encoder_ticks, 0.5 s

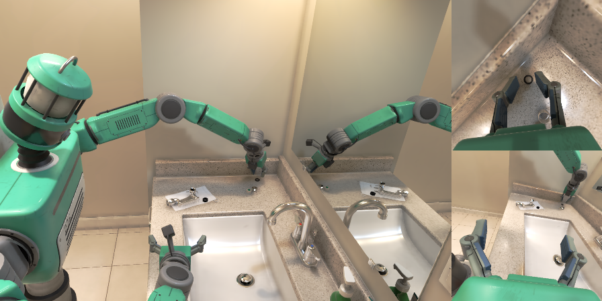R joints 104 57 64 133 8 -9 75, 378 -65 1003, 9 97 -24, 100 -10 0, 116. L joints 113 10 10 52 134 50 74, 739 430 899, 28 39 -88, 81 -58 0, 32. Torso joints 261. Base. Camera 343 -785 1636, 18 87 -45, 98 -17 6
3229,2693,2771,3561,2135,1944,2904,116,3332,2163,2160,2636,3576,2612,2888,32,261,0,0,2048

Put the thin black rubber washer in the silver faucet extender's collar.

3228,2693,2772,3561,2135,1944,2903,116,3309,2165,2163,2616,3574,2608,2886,32,261,0,0,2048
